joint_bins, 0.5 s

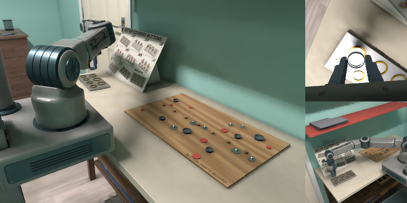R joints -41 85 79 45 -79 85 47, 395 621 68, 1 1 -100, 61 -79 0, 33. Torso joints 512. Base. Camera -82 -683 484, 52 74 -43, 83 -56 2

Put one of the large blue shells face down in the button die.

130 131 125 133 127 123 131 68 128 128 128 128
